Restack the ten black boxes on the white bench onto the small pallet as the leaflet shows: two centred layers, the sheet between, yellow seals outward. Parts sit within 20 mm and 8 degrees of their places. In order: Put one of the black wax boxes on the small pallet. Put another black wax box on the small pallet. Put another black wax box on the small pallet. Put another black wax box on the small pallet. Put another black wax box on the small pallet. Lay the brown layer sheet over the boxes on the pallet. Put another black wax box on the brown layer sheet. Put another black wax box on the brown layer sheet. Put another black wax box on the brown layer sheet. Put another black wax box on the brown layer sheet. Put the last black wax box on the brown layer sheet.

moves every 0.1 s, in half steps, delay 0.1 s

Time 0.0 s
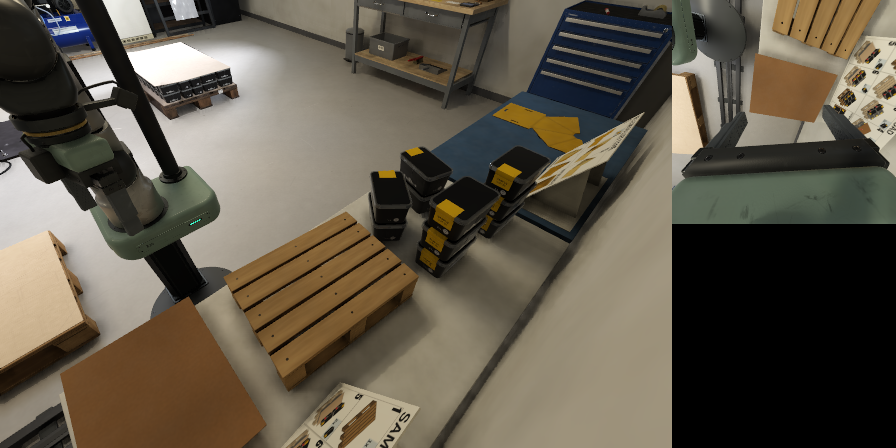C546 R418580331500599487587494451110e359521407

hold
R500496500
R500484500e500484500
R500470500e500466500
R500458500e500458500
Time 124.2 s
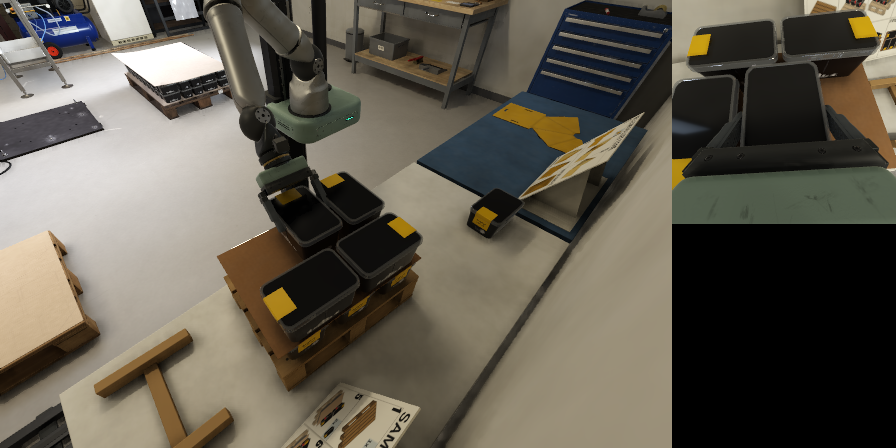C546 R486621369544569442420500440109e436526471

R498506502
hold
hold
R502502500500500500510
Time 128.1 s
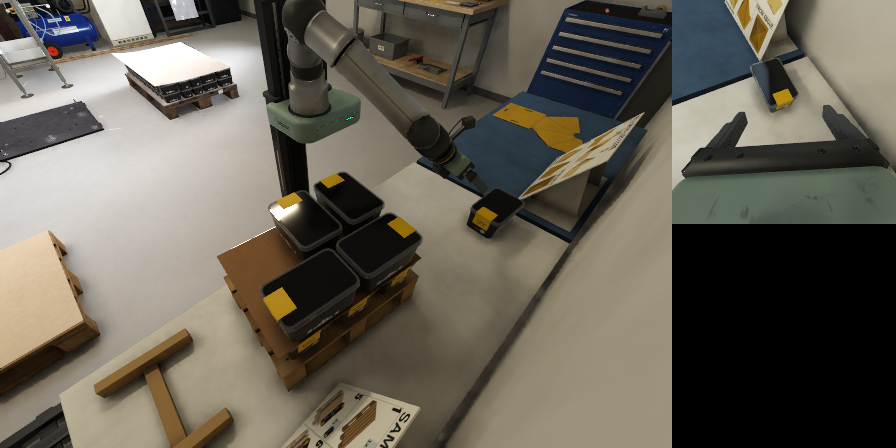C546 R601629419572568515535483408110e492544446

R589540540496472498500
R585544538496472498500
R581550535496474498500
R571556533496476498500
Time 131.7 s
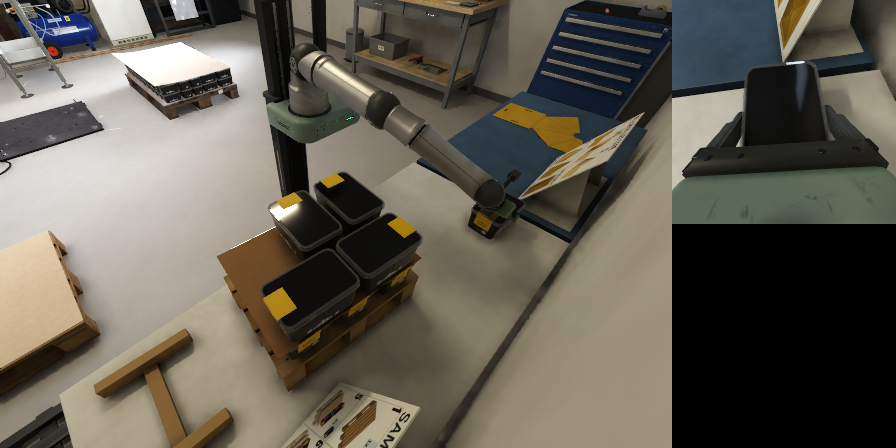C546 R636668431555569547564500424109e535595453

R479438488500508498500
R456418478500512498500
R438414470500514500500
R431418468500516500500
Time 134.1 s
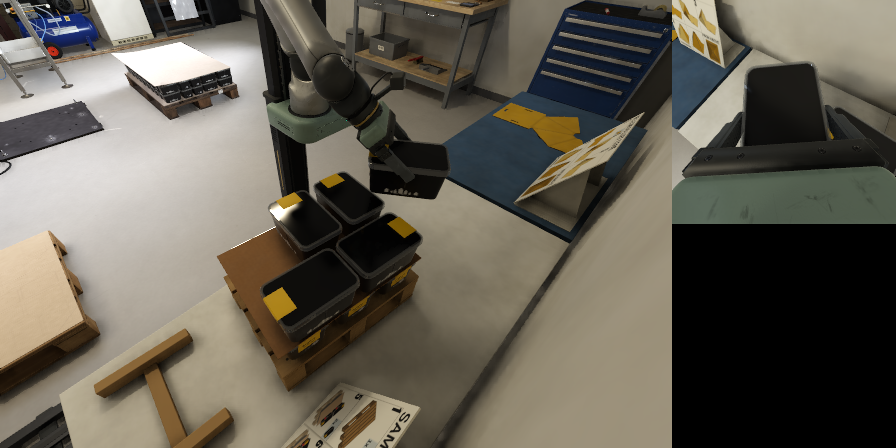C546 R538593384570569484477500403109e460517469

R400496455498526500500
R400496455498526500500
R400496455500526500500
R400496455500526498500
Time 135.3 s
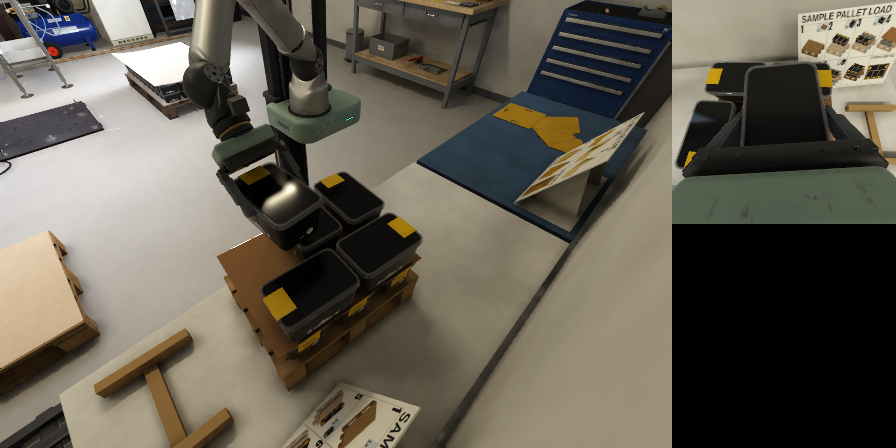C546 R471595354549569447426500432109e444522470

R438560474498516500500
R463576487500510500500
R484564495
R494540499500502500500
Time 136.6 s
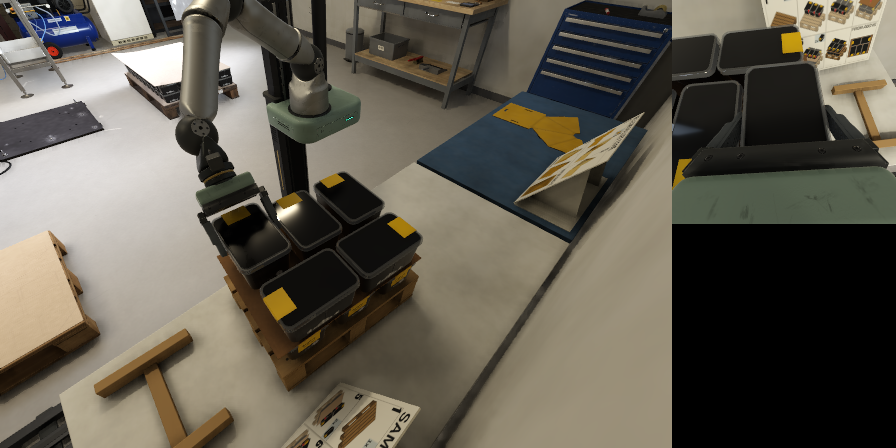C546 R461618350544569442420500440109e435534464

R500528502
R500516502
R500506502
hold
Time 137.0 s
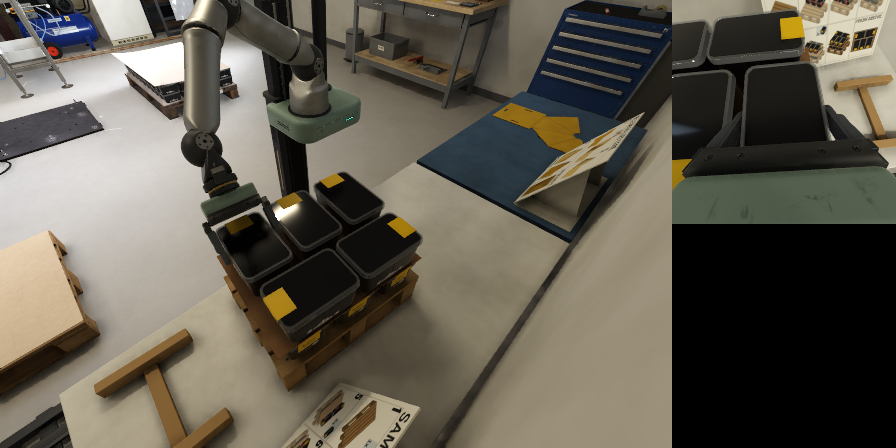C546 R461623350544569442420500440109e434537462

hold
R500500500498500500510
hold
hold
hold
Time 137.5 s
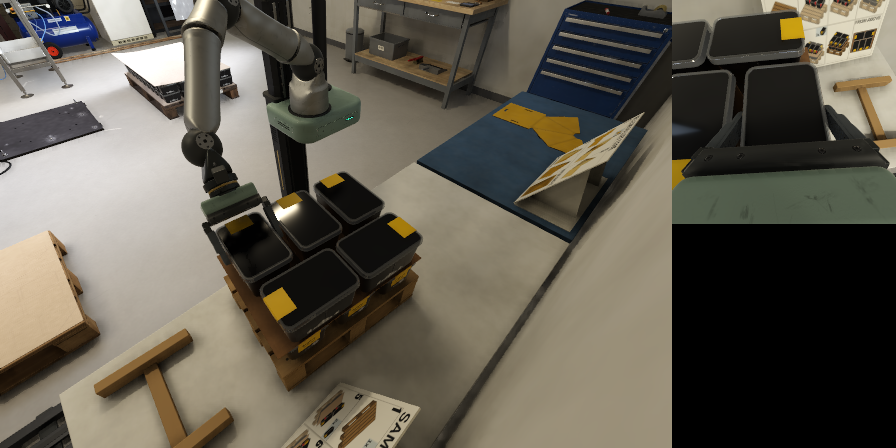C546 R461623350544568442420500440110e433537463

hold
hold
R500488500
R500472500
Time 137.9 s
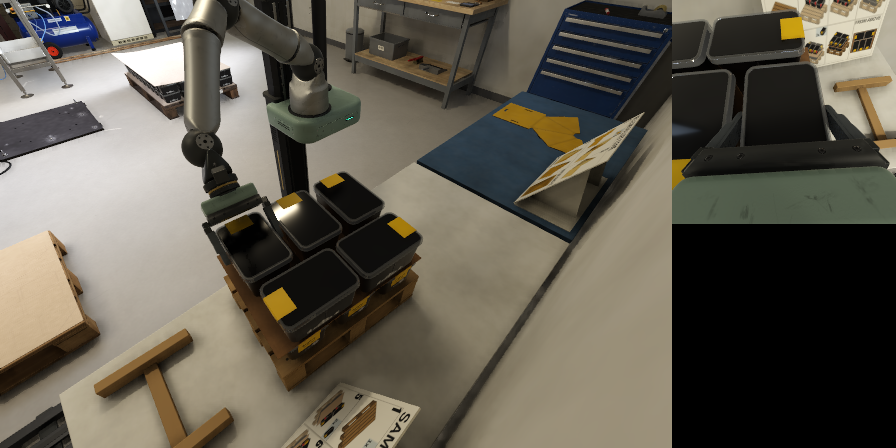C546 R461622350544568442420500440110e434537463

R500454500
R500442502
R498432504
R495426508
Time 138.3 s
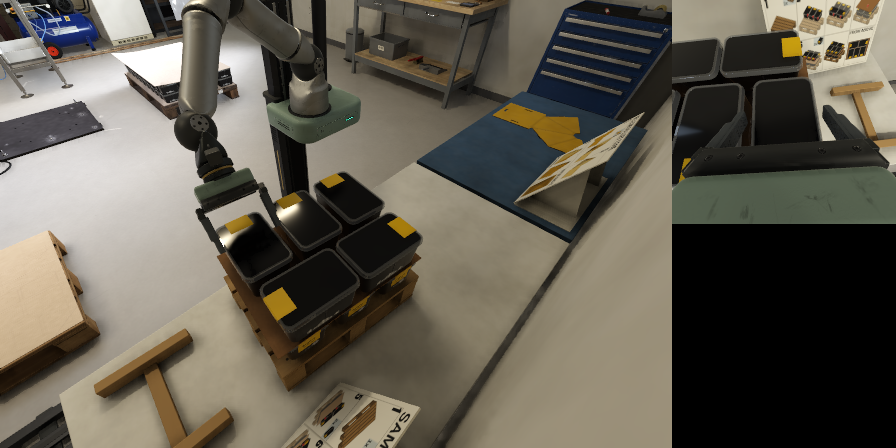C546 R460609351544568442420500440110e437530466

R486422519
R477422528
R475428530
R479438528
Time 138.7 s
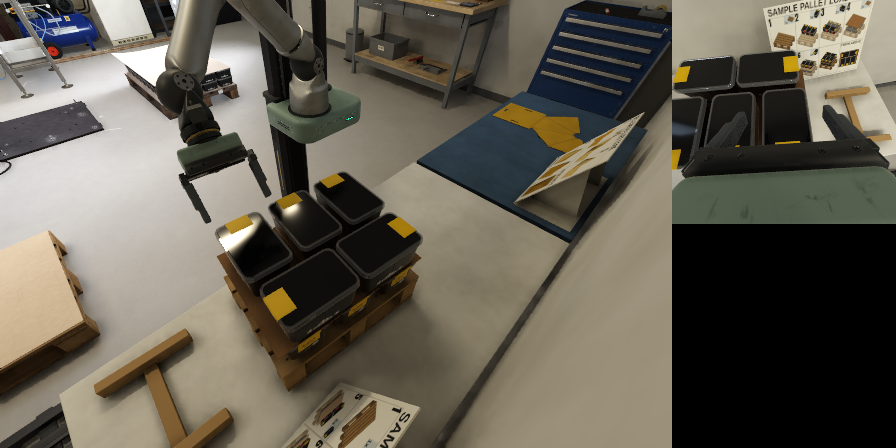C546 R456592356544568441420500440110e439521475

R486456521
R491472513
R496488504
hold
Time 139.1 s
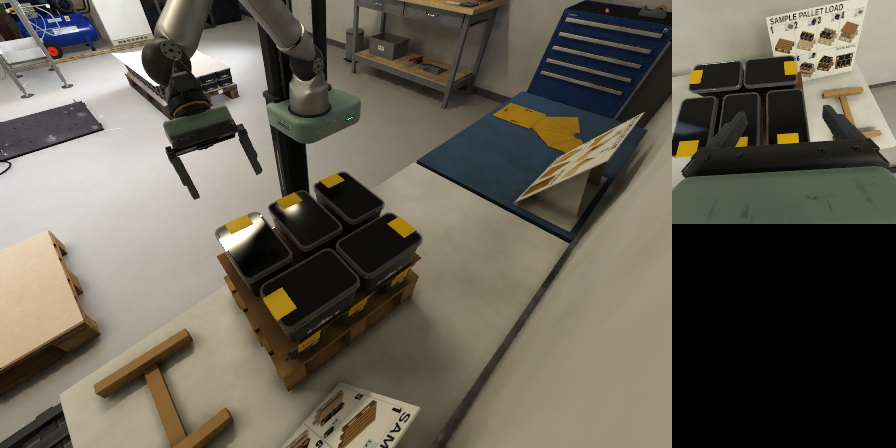C546 R454585359544568442420500440110e440517479

hold
hold
hold
hold
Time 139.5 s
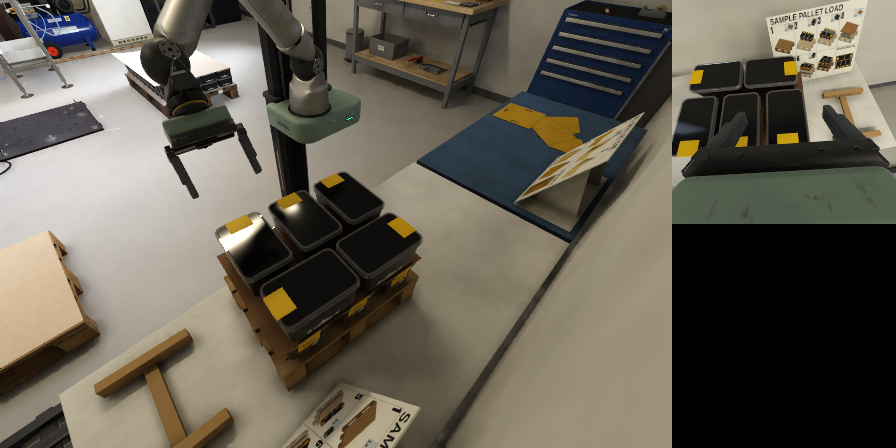C546 R454585359544568442420500440110e440518479

hold
hold
hold
hold
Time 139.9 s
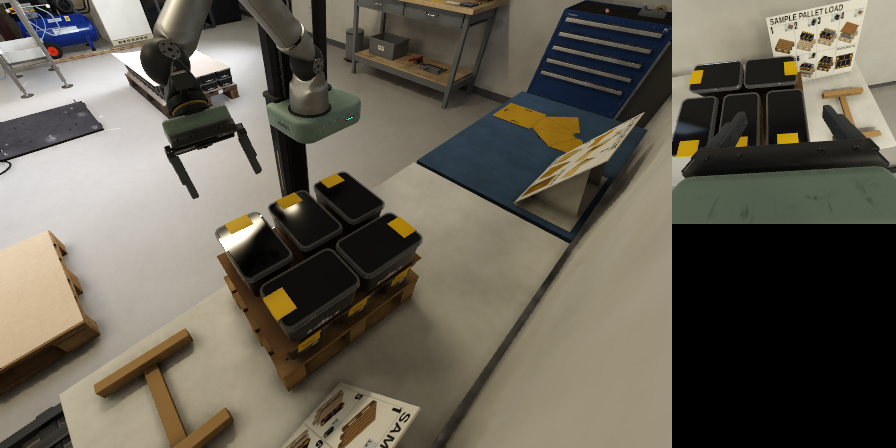C546 R454585359544568442420500440110e440518479

done
